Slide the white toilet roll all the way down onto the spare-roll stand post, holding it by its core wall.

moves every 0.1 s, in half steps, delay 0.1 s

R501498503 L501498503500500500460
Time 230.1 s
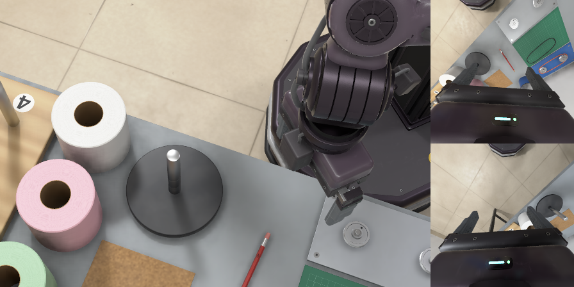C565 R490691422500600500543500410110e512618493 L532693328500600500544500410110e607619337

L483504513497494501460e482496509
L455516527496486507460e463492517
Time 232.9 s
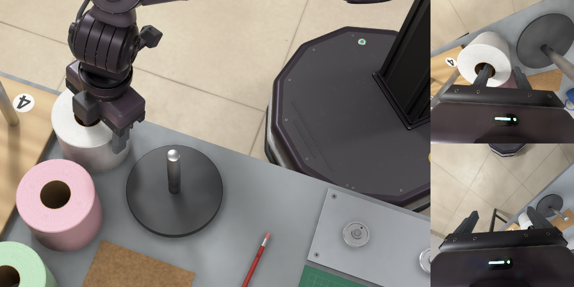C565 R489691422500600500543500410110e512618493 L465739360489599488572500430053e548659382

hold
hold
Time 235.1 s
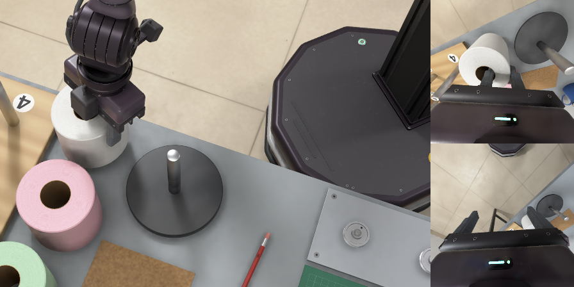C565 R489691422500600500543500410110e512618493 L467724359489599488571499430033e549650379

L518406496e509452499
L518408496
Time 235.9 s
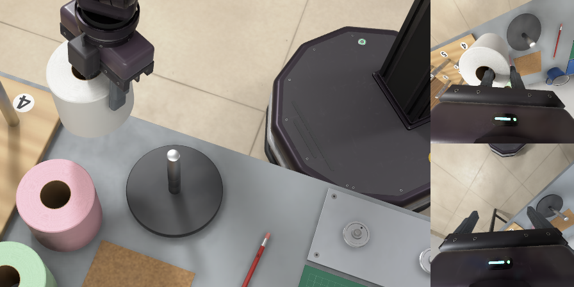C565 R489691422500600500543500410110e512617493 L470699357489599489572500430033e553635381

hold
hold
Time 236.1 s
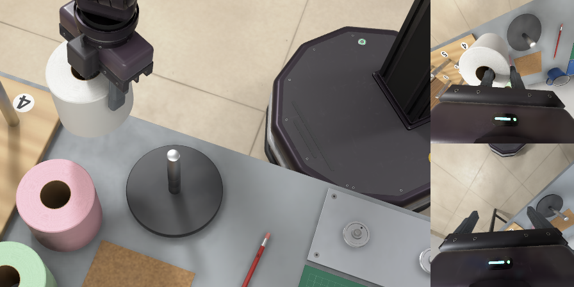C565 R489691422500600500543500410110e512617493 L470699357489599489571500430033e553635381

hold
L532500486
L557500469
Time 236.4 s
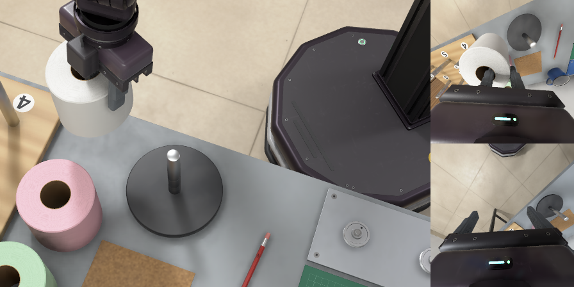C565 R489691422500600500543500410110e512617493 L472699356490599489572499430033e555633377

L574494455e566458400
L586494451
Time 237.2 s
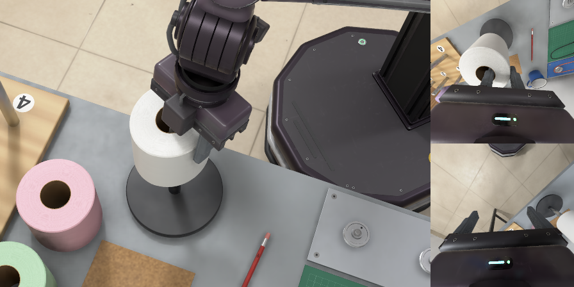C565 R490691422500600500543500410110e512618493 L498704339488599489572501430033e581626345

L504562501e490524492
L504572499e489532488
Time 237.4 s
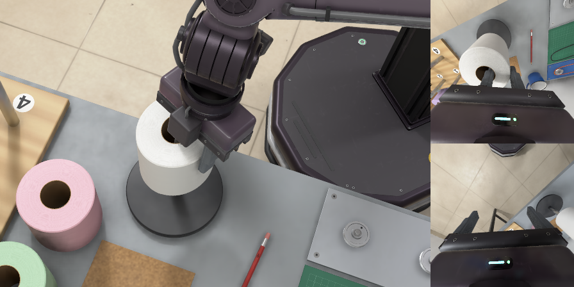C565 R489691422500600500543500410110e512618493 L498711339489599489572500430033e580629344

L506576500e488542485
L504576501e486554485
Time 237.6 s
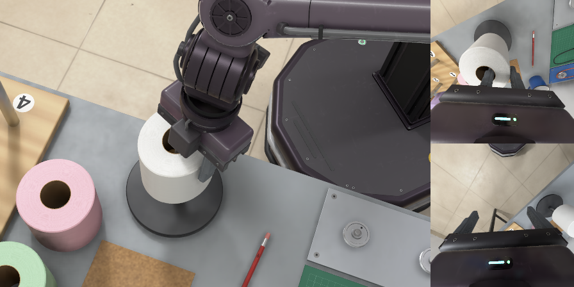C565 R489691422500600500543500410110e512617493 L499720339488599489571501430033e579633342

L504574501
L504568501
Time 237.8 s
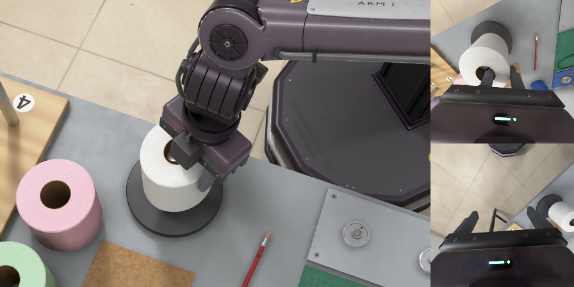C565 R489691422500600500543500410110e512618493 L498726339488599489572501430033e578638340

L504552501e487544494
L504534501e491536495
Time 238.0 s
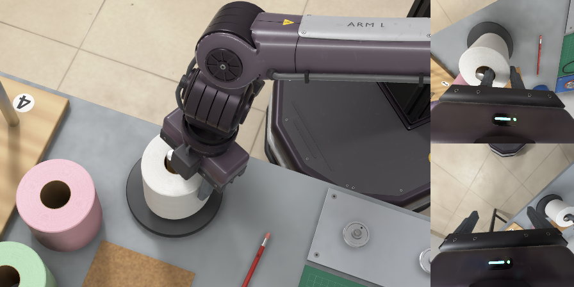C565 R489691422500600500543500410110e512618493 L498733339489599489572501430033e578643339

L504516499
hold
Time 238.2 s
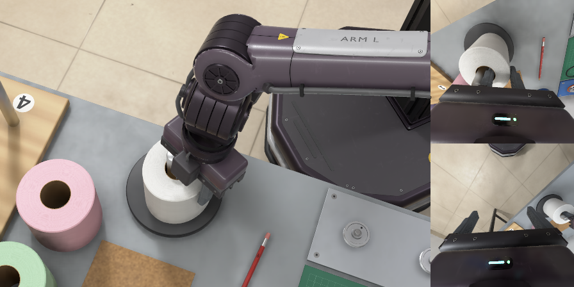C565 R490691422500600500543500410110e512617493 L498736339488599489571501430033e577644339

hold
hold
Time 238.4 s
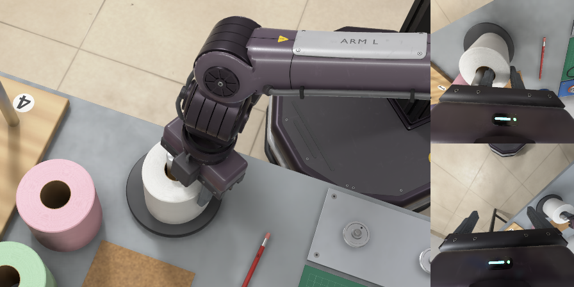C565 R489691422500600500543500410110e512617493 L498736339488599489571501430033e577645339

L504504499500500500510
L504502499500500500506
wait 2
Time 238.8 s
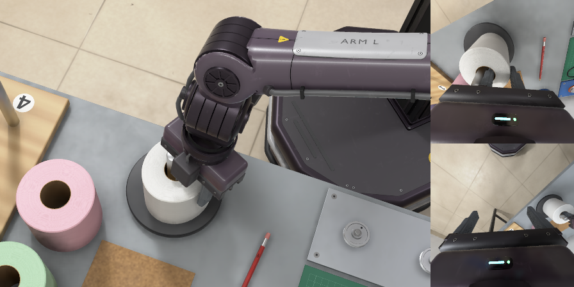C565 R489691422500600500543500410110e512618493 L498736339488599489571501430033e577645339

hold
hold
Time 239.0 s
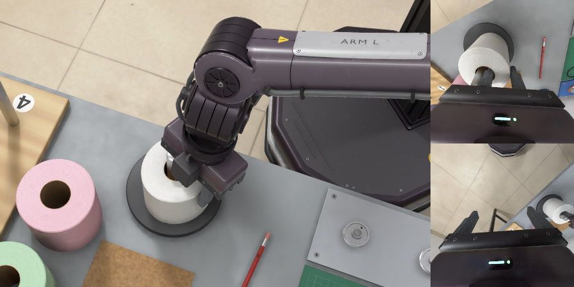C565 R490691422500600500543500410110e512618493 L499737339488599489571501430039e578645338

hold
hold
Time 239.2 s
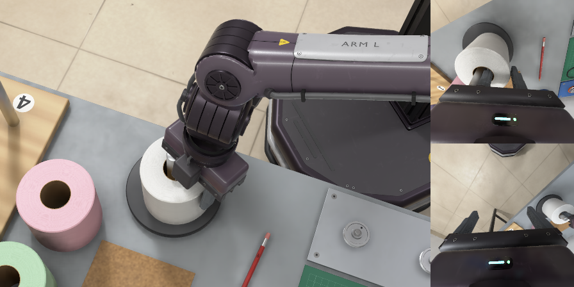C565 R490691422500600500543500410110e512618493 L499737339488599489572501430039e578645338

L503498503
L503496503
L501480503
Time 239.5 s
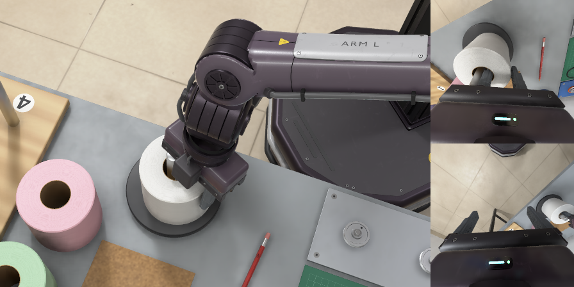C565 R490691422500600500543500410110e512618493 L499737339488599489571501430039e578645338

L501460503
L501438503
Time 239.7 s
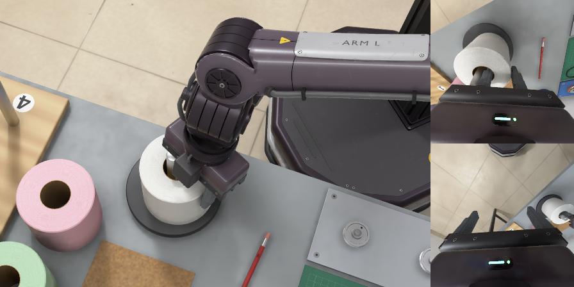C565 R489691422500600500543500410110e512617493 L499733339488599489571501430039e578643338

L501424503
L509414503
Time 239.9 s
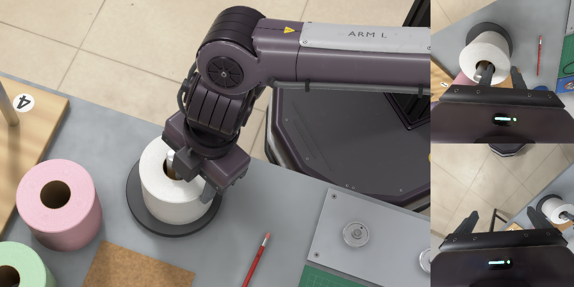C565 R489691422500600500543500410110e512617493 L499727339488599489571501430039e580640339

L524412504e519454506
L552430507e544450496
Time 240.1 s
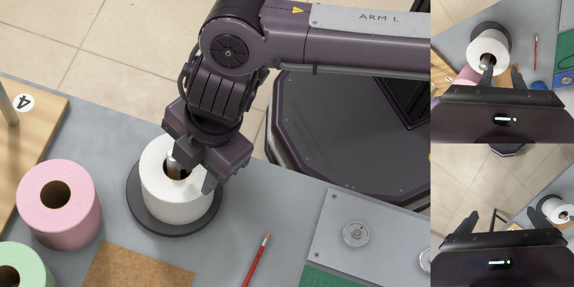C565 R489691422500600500543500410110e512618493 L500717339488599489571501430039e582635339

L579454510e564466479
L585474510e566484474
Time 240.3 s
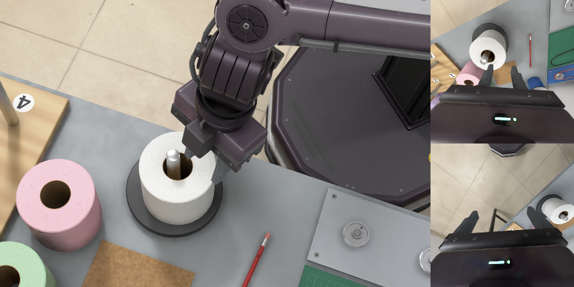C565 R489691422500600500543500410110e512618493 L507711340488599489571501430039e590630336

L571486507e553490482
L540496505e525492494
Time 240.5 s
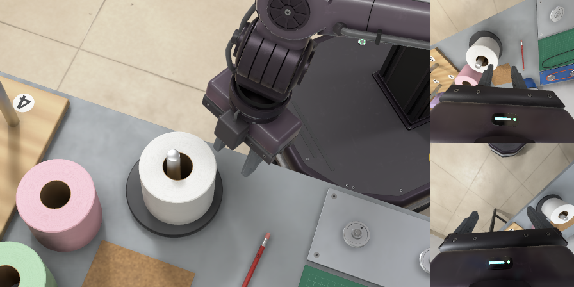C565 R490691422500600500543500410110e512618493 L517708340488599489571501430039e598629334

hold
hold
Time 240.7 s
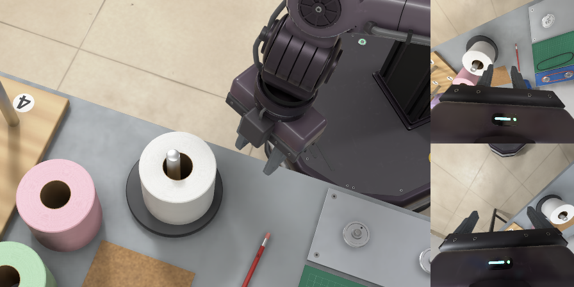C565 R490691422500600500543500410110e512617493 L519708341488599489571501430039e599628333

hold
L503498503
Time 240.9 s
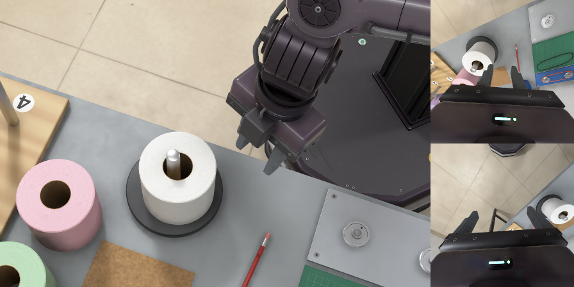C565 R489692422500600500543500410110e512618493 L518708341488599489571501430039e599628334

hold
hold
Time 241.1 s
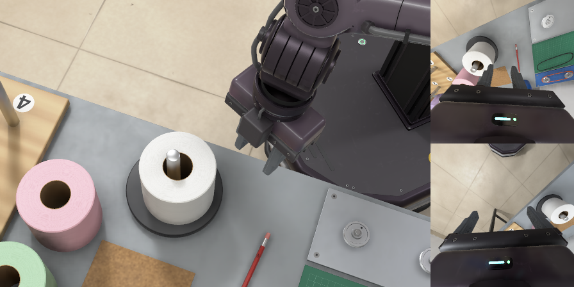C565 R490691422500600500543500410110e512617493 L519708341488599489571501430039e599628333

hold
hold
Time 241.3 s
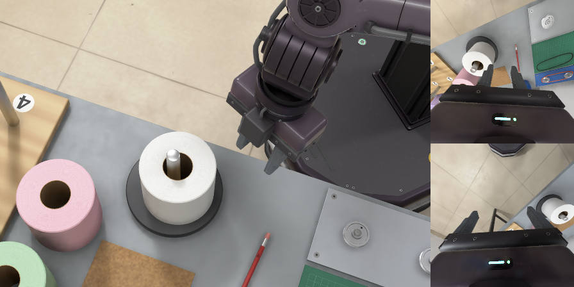C565 R490691422500600500543500410110e512617493 L519708341488599489571501430039e599628334

hold
hold
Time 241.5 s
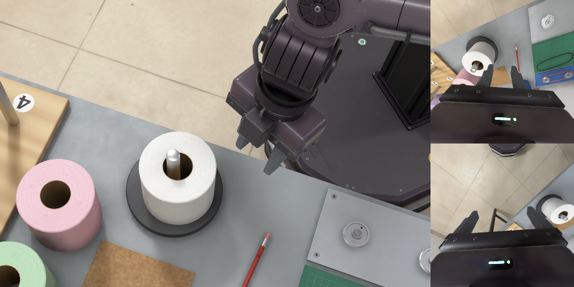C565 R489691422500600500543500410110e512617493 L519708341488599489571501430039e599628333

hold
hold
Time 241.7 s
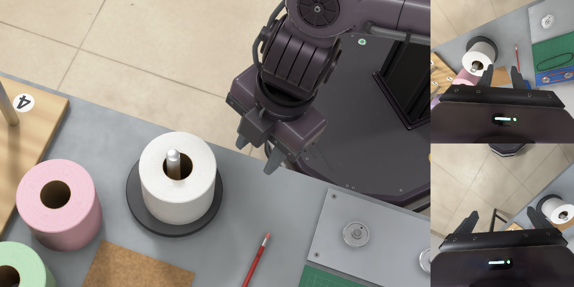C565 R490691422500600500543500410110e512617493 L519708341488599489571501430039e599628333

hold
hold
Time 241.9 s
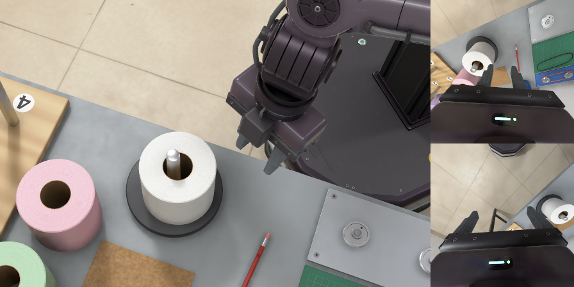C565 R490691422500600500543500410110e512617493 L519708341488599489571501430039e599628333

hold
hold
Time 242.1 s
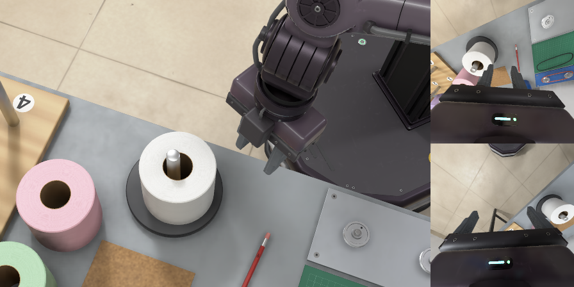C565 R490691422500600500543500410110e512617493 L519708341488599489571501430039e599628333

done
